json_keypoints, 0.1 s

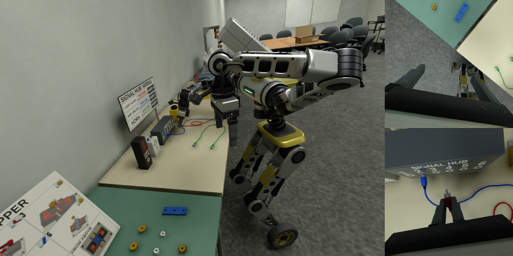R 476 -224 75, 32 -11 -94, -31 -95 0, 14. L 374 369 306, 0 0 -100, 0 -100 0, 110. Base. Camera 535 848 599, -11 -88 -46, -97 20 -14
{"right": {"points": [438.2, -211.3, 188.5, 481.5, -208.0, 75.3, 470.8, -240.4, 75.4]}, "left": {"points": [374.0, 369.1, 426.4, 374.2, 304.2, 306.3, 374.0, 434.2, 306.4]}, "base": [0.0, 0.0, 0.000]}

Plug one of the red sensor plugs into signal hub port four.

{"right": {"points": [459.5, -217.0, 172.3, 499.9, -225.0, 59.2, 491.5, -243.3, 59.3]}, "left": {"points": [373.8, 369.3, 426.4, 373.9, 304.3, 306.4, 373.8, 434.3, 306.5]}, "base": [0.1, 0.0, 0.000]}
